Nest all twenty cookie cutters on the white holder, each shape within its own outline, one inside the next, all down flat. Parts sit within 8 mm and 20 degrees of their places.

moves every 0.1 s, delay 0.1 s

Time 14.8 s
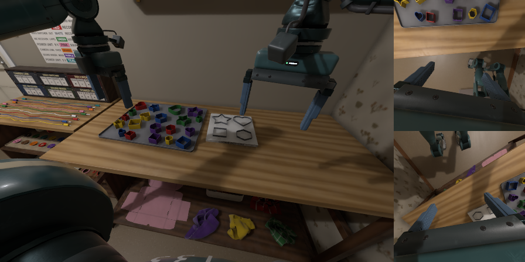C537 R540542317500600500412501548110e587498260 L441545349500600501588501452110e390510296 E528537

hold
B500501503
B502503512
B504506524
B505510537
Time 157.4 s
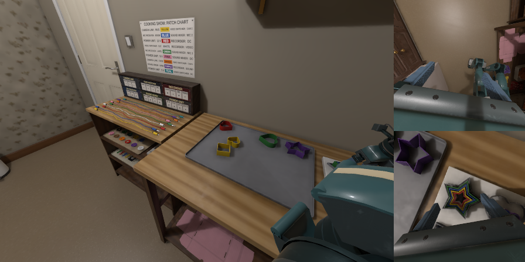C533 R646602351498593537600500507095e623548261 L367546237499600500585501553110e387511167 E468533

R467494539500503500515e500494531
R465501541500503500500e498496534
R466506540500503500500e496498534
R470509536501503501500e495498533
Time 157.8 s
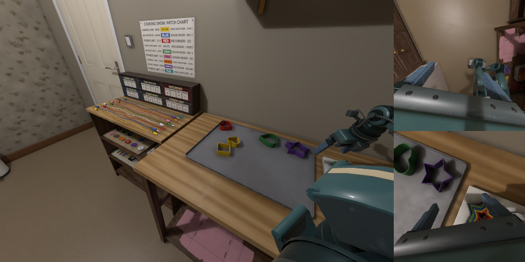C533 R630600370499593537600500502110e622546275 L367546237499600500585501553110e387511167 E468533

R475512531501503500500e494499528
R481512523
R487510515500501500500
R494506507
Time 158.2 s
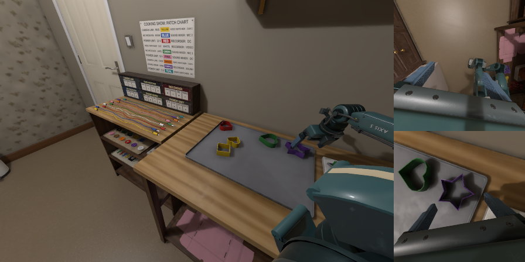C533 R622605380500593537600500499110e620545285 L367546237499600500585501553110e387511167 E468533

hold
hold
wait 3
R500499500
hold
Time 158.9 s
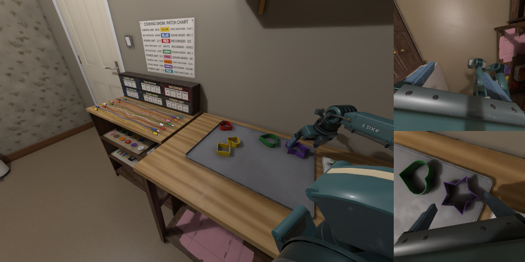C533 R621606381500593537600500499110e620545286 L367546237499600500585501553110e387511167 E468533

hold
hold
R500506500
R499513501501501500500
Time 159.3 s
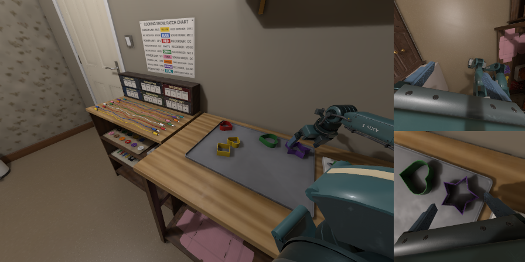C533 R621607381500593537600500498110e620545286 L367546237499600500585501553110e387511167 E468533

R499517501
R499517501
R500512500
R500506500
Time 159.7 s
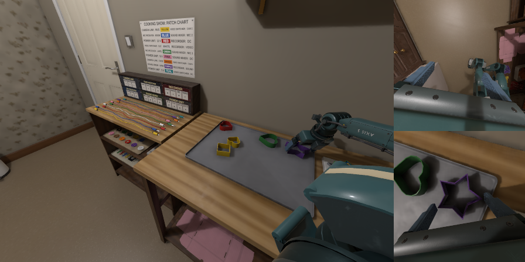C533 R620613381500593538600501498110e619545287 L367546237499600500585501553110e387511167 E468533

hold
hold
R501500500500500500483
hold
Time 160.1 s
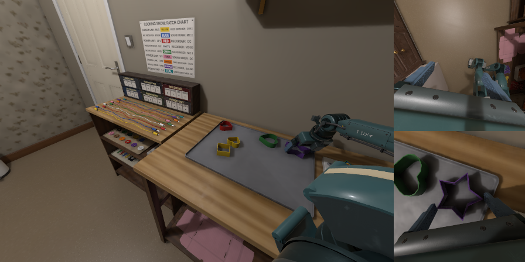C533 R621613381500593538600501498104e619545288 L367546237499600500585501553110e387511167 E468533

R500500500
hold
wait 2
R500491500499500500490
R500480499
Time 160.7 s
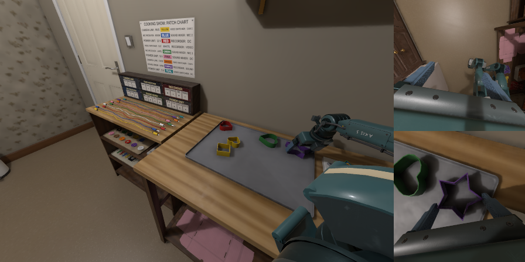C533 R620612381500593537600501498100e619545288 L367546237499600500585501553110e387511167 E468533

R504471495500500500500e503502490
R509466489e505502484
R517471479500499500500e506501477
R524480469500498500500e507501470
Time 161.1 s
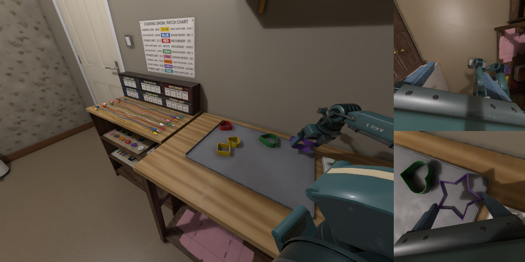C533 R623600378501593538600500498100e621545281 L367546237499600500585501553110e387511167 E468533

R529489465500498501500e506502468
R530495463499497500500e504504468 Le501497499
R530500463500497500500e502506468
R530504463500497500500
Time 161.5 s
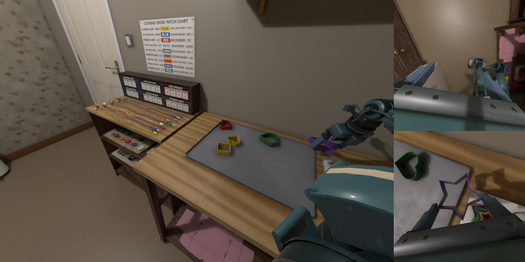C533 R637596360499593538600500502100e623547266 L367546237499600500585501553110e387511167 E468533

R527508466499497500500
R523510472499497500500
R517510479
R512509486500499500500
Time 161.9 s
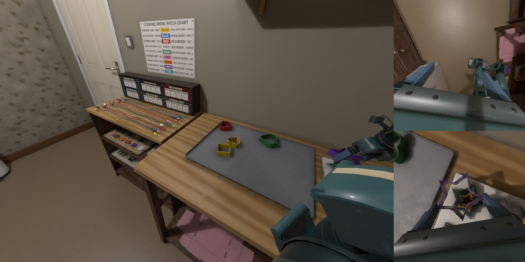C533 R648600348497593537600501506100e622549257 L367547237499600500585501553110e387511167 E468533

R506505493
hold
hold
hold
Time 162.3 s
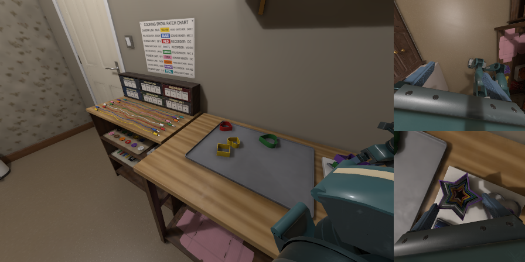C533 R649601346497593537600500507100e622549256 L367547237499600500585501553110e387511167 E468533

R500500501
R500501502501501499500
R500502501e500504499
R500504500e500505500
R500507500
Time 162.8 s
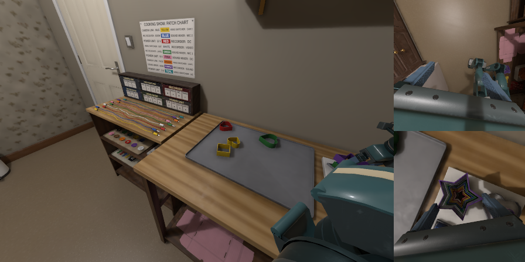C533 R649601346498593537600499506100e622550256 L367546237499600500585501553110e387511167 E468533

R500510500
R500512499
R500511499
R500510500
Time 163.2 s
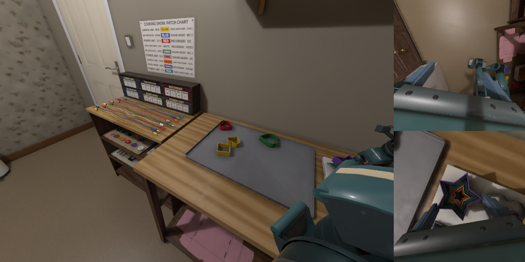C533 R649606346498593537600500506100e622551256 L367546237499600500585501553110e387511167 E468533

R500509500
R499508500
R500506500
hold
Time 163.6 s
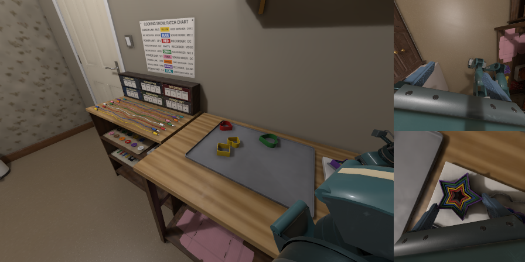C533 R649610346498593538600500506100e622552256 L367546237499600500585501553110e387511167 E468533

hold
R500500500500500500510
R500500500500500500509
hold
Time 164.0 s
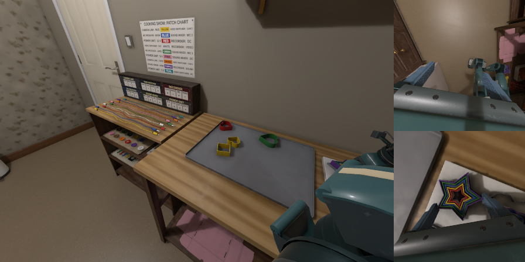C533 R649610346498593538600500506108e622552256 L367546237499600500585501553110e387511167 E468533

hold
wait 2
R500490500
R497481501e500496498
R484478505499500500500e500494498
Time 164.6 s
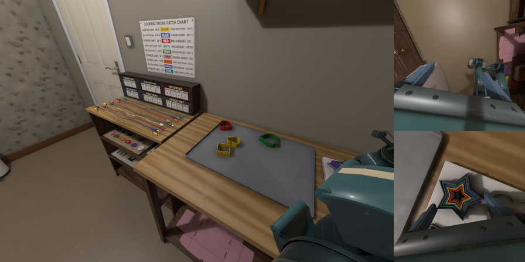C533 R649606346498593538600500506109e622551256 L367546237499600500585501553110e387511167 E468533

R469481510498501500500e501490502
R458487514496502500500e501490507
R453492515495503500461
R451495516495503500500
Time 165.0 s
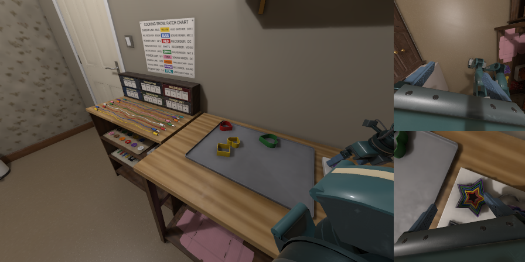C533 R635601351499594534600500504109e623547259 L367547237499600500585501553110e387511167 E468533

R451497516496503500500
R451498515496503501500e500496524
R451499515495503501500e499498528
R451500516495503501500e497498533
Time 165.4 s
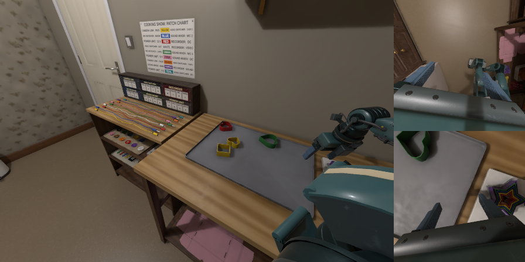C533 R613599358501596528600500499077e623544270 L367546237499600500585501553110e387511167 E468533

R451500516495503500500e495498536
R451501515495503500500e492499538
R451502515495503501500
R450502516495503501500
